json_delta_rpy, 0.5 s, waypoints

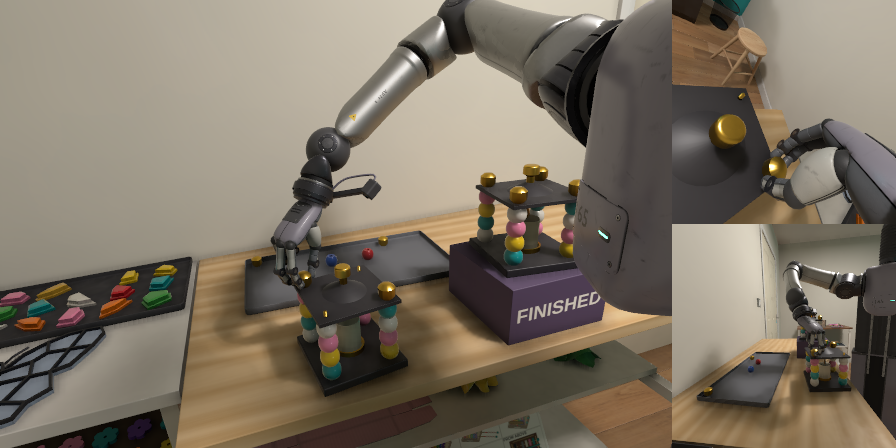R 436 -190 952, -1 -1 -100, 50 86 -2, 17, tips 12 25 104, 20 54 105, 5 54 105, -8 36 47. Base. Camera 255 316 1239, 22 -91 -36, -98 -20 -9

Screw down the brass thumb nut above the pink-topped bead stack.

{"arm": {"position": {"x": 0.3, "y": -0.3, "z": 0.2}, "rotation": {"roll": 0.8, "pitch": -0.4, "yaw": 11.2}, "grip": 0.32, "thumb": {"thumb_x": 0.1, "thumb_y": -5.0, "thumb_z": -0.6}, "index": {"index_x": 0.3, "index_y": 5.4, "index_z": -0.2}, "middle": {"middle_x": 0.0, "middle_y": 5.4, "middle_z": 0.0}, "ring": {"ring_x": 0.0, "ring_y": -0.7, "ring_z": 0.7}}}
